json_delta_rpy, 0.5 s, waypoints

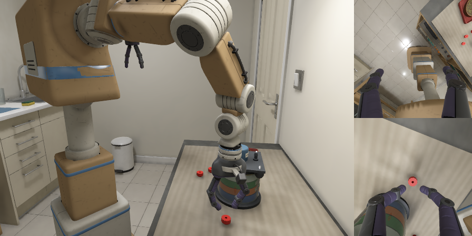R 206 -555 73, 0 1 -100, -82 57 1, 30, tips 0 -24 146, 0 23 147. L 327 117 444, 0 0 -100, 0 -100 0, 126, tips 0 75 146, 0 -74 147. Base. Camera -247 -875 467, 63 73 -25, 76 -65 -2

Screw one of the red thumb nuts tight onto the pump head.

{"right": {"position": {"x": 1.0, "y": -0.8, "z": -37.5}, "rotation": {"roll": -0.1, "pitch": -0.4, "yaw": 3.5}, "thumb": {"thumb_x": 0.0, "thumb_y": -0.3, "thumb_z": 0.1}, "index": {"index_x": 0.0, "index_y": 0.2, "index_z": 0.3}}, "left": {"position": {"x": -0.2, "y": -0.1, "z": 0.0}}}
